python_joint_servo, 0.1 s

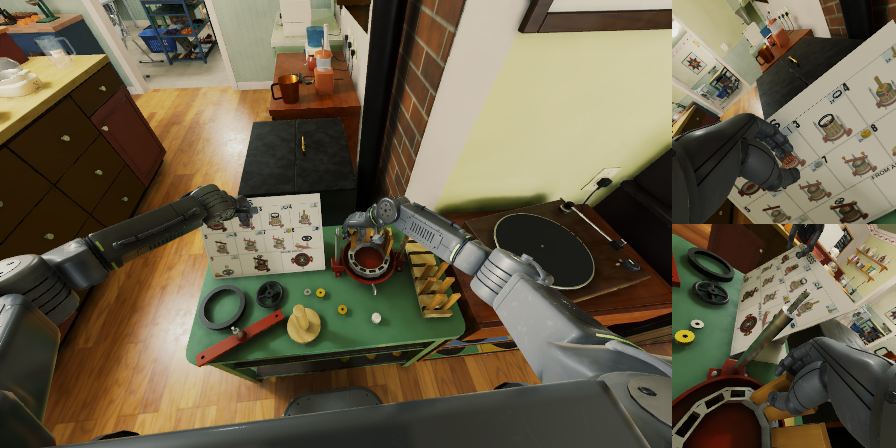R joints 44 27 -60 66 74 -46 -36, 577 -110 139, -1 2 -100, 55 83 1, 20, tips 13 23 104, 20 55 105, 5 56 105, -9 34 54, -18 32 48. L joints 63 43 -83 87 39 -53 63, 612 209 227, 1 -5 -100, -100 -6 -1, 20, tips 12 -23 105, 20 -55 106, 5 -56 105, -8 -33 56, -18 -33 50. Torso joints 864. Base. Head -6 52. Camera 130 -7 787, 62 -6 -79, -10 -99 0
right.servo_j([0.775, 0.476, -1.039, 1.143, 1.294, -0.806, -0.627])
right.gripper.move(0.020)
right.move_thumb(0.013, 0.023, 0.104)
right.move_index(0.020, 0.055, 0.105)
right.move_middle(0.005, 0.056, 0.105)
right.move_ring(-0.009, 0.034, 0.054)
right.move_little(-0.018, 0.032, 0.048)
left.servo_j([1.096, 0.759, -1.444, 1.514, 0.676, -0.922, 1.095])
left.gripper.move(0.020)
left.move_thumb(0.012, -0.023, 0.105)
left.move_index(0.020, -0.055, 0.106)
left.move_middle(0.005, -0.056, 0.105)
left.move_ring(-0.008, -0.033, 0.056)
left.move_little(-0.018, -0.033, 0.050)
torso.move(0.864)
base.move(0.000, 0.000, 0.000)
head.move(-0.101, 0.900)

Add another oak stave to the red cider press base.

right.servo_j([0.793, 0.613, -1.054, 1.405, 1.178, -0.846, -0.318])
right.gripper.move(0.024)
right.move_thumb(0.013, 0.021, 0.104)
right.move_index(0.019, 0.058, 0.105)
right.move_middle(0.005, 0.058, 0.105)
right.move_ring(-0.009, 0.034, 0.056)
right.move_little(-0.018, 0.033, 0.049)
left.servo_j([1.096, 0.760, -1.444, 1.517, 0.675, -0.923, 1.097])
left.move_thumb(0.013, -0.023, 0.105)
left.move_index(0.020, -0.054, 0.106)
left.move_little(-0.017, -0.033, 0.050)
